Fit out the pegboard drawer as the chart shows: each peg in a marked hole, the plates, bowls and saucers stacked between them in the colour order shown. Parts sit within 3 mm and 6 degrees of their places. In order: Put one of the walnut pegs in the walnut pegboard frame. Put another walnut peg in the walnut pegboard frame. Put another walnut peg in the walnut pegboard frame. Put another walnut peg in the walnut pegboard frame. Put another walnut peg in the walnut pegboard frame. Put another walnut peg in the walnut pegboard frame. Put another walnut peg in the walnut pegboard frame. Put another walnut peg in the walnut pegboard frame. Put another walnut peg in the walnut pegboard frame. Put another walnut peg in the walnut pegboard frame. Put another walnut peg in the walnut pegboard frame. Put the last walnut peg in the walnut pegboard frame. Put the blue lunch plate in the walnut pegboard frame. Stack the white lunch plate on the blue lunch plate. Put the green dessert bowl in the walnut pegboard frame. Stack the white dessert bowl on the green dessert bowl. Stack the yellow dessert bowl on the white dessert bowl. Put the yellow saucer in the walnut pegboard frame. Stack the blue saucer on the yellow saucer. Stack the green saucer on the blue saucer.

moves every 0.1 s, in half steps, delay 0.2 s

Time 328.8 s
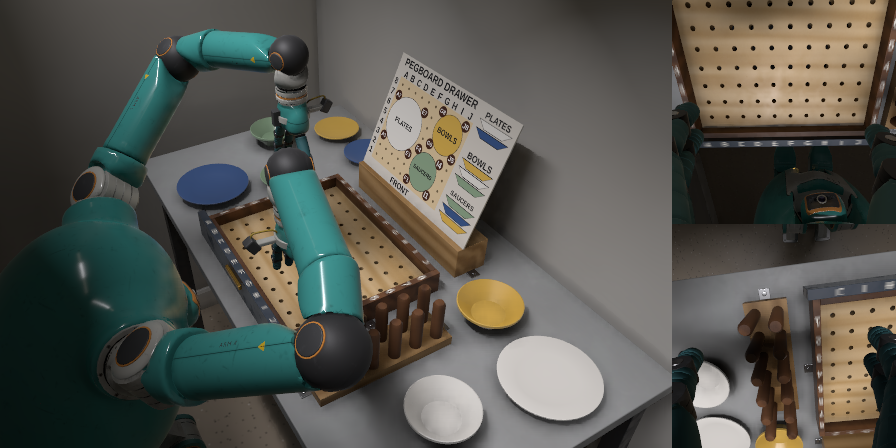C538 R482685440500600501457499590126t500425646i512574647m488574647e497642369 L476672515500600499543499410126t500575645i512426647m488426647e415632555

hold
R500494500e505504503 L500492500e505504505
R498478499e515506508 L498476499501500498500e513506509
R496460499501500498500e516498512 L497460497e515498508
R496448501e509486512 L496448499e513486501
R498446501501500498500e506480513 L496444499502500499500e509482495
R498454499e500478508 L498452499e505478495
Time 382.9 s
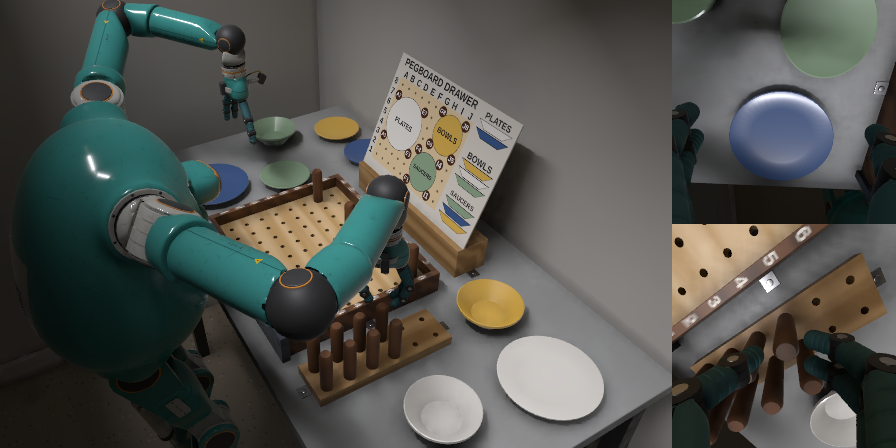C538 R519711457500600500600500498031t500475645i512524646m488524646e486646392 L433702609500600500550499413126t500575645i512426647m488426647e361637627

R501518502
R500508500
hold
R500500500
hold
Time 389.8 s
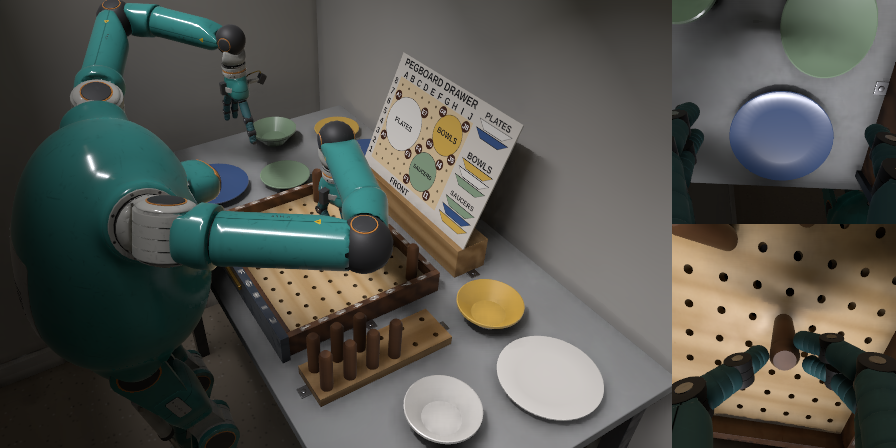C538 R498713511500600500570500429025t500478645i512517645m488523647e508660438 L433702609500600500550499413126t500575645i512426647m488426647e361637627

R515476465i500502501
R524484442i500502500
R531488423
R538494411i500501500
R541498406
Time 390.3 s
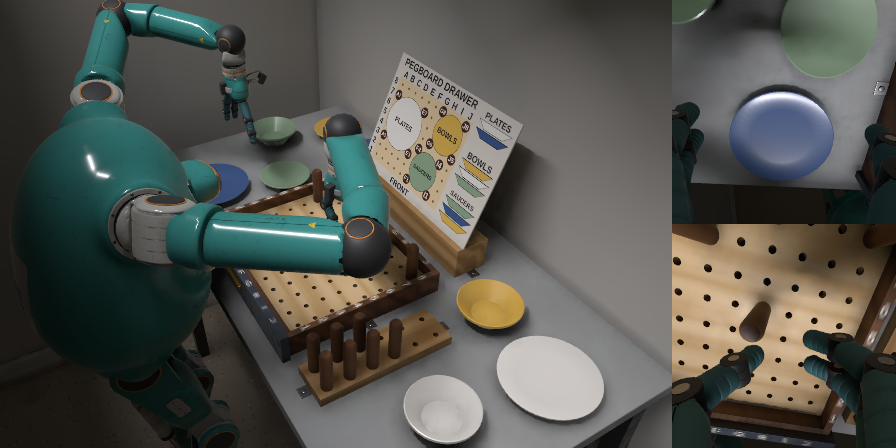C538 R502705501500600500570500429031t500475646i512523647m488523647e507656431 L433702609500600499550499413126t500575645i512426647m488426647e361637627

R540500402
R540500402
R541504400
R541506404
R539508407
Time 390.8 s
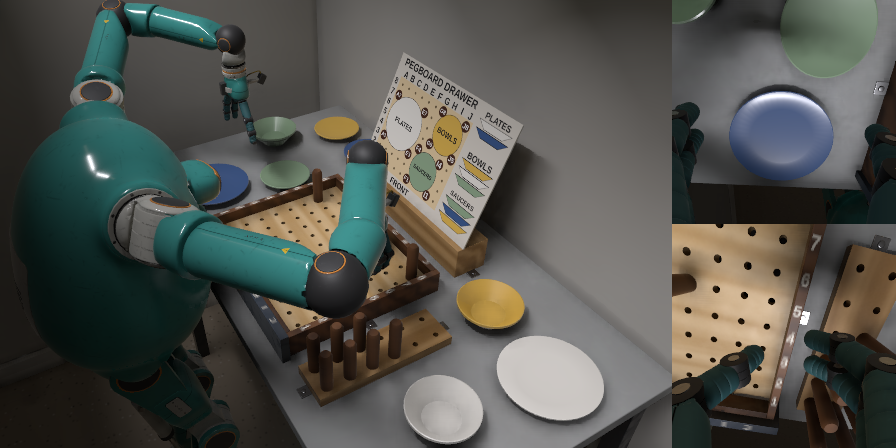C538 R513705475500600500570500429031t500475646i512524647m488523647e497651406 L433702609500600499550499413126t500575645i512426647m488426647e361637627

R535510414
R532512425
R527514437
R519520454
R512526468
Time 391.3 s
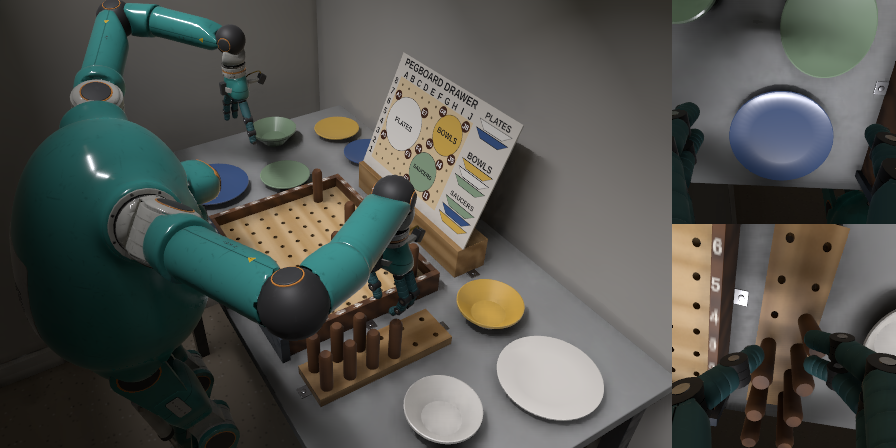C538 R522707452500600500570500429031t500475646i512524647m488523647e484644390 L433702609500600500550499413126t500575645i512426647m488426647e361637627

R506532484
R503536495
R501528502
R501518502
hold
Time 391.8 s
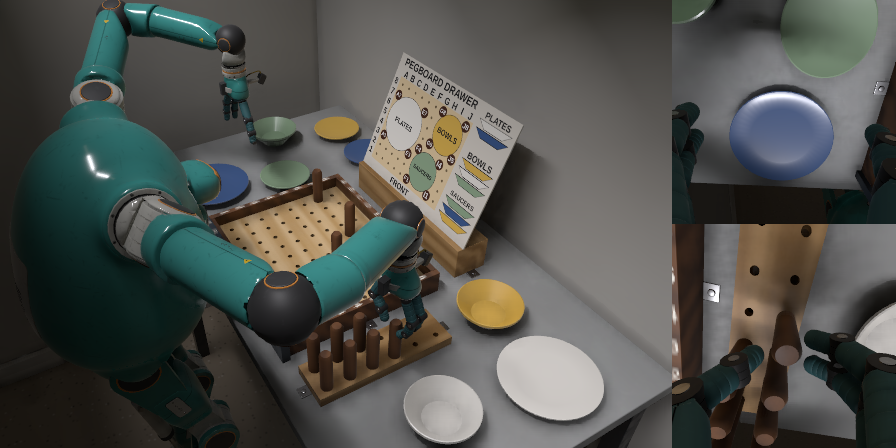C538 R525715446500600499571499429031t500475646i512524647m488523647e482644388 L433702609500600500550499413126t500575645i512426647m488426647e361637627

hold
R500500500
hold
Rt500505500i500496500m500496500
Rt500506500i500490500m500495500
R499498498t500506500i500495500m500495500
Rt500506500i500495500m500495500
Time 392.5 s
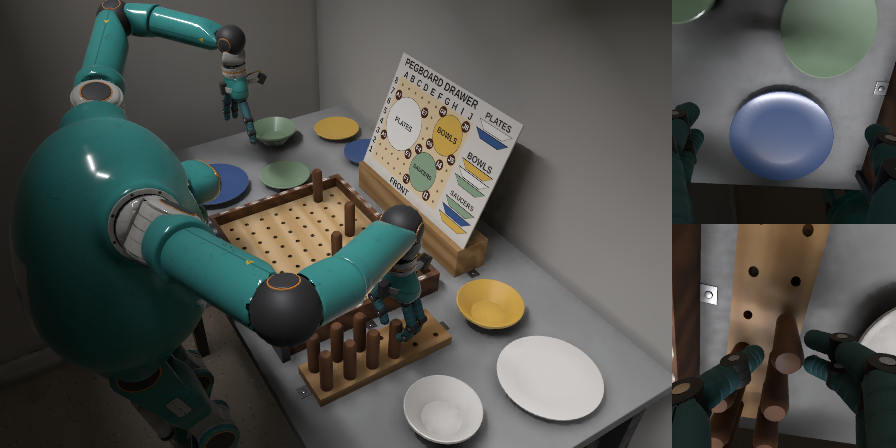C538 R525717446501600499571499429030t500476646i512523647m488523647e482645388 L433702609500600500550499413126t500575645i512426647m488426647e361637627

Rt500505500i500496500m500495500
Rt500502499i500499499m500499499
Rt500512495i500490496m500492497
Rt500521490i500484493m500485494
R500498500t500522489i500483493m500484494
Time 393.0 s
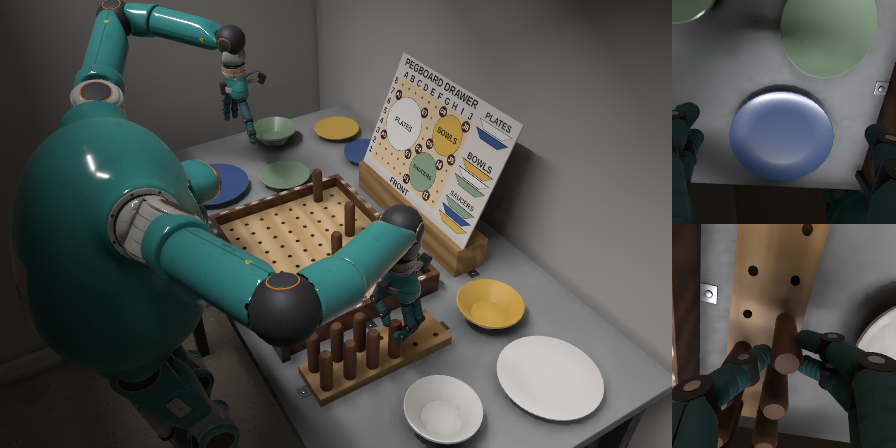C538 R525716446501600499571499429018t500482646i512517647m488517647e482644388 L433702609500600500550499413126t500575645i512426647m488426647e361637627

R500490500t500521490i500482493m500484494
R500478500t500520491
R499464504
R497454511
R491452529e512492515
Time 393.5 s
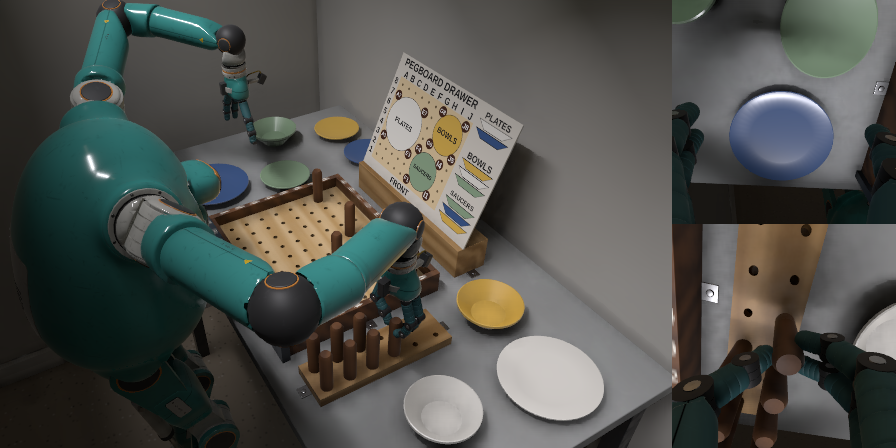C538 R525714446501600499570499429015t500485645i512517646m488516646e482644388 L433702609500600500550499413126t500575645i512426647m488426647e361637627

R483454554
R475456577
R470456589
R467464592
R468474589
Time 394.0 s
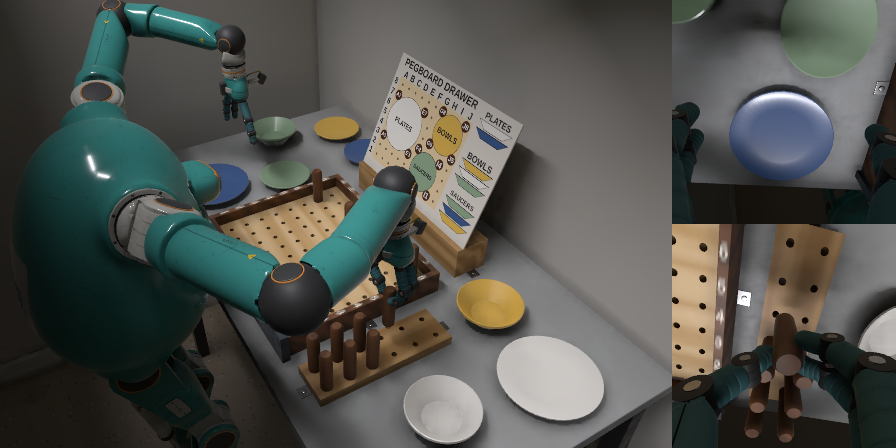C538 R521702457501600500570499429015t500485645i512516646m488516646e486644392 L433702609500600500550499413126t500575645i512426647m488426647e361637627

R474492580
R477510568
R482530550500500500500t500519491i500483494m500485494e524516541
R487544535
R493548519
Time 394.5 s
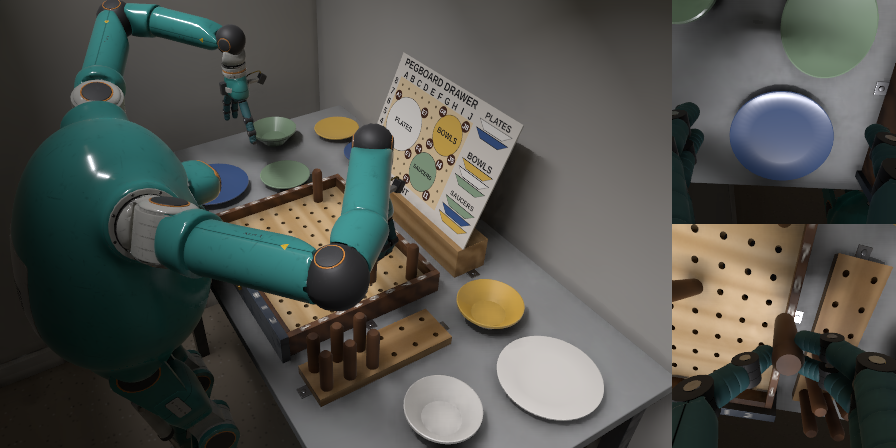C538 R513698480500600500570500429015t500485645i512516646m488516646e499649408 L433702609500600500550500413126t500575645i512426647m488426647e361637627

R496548507
R499532502
R500518500t500518492i500484494
R500508500
Rm500486495
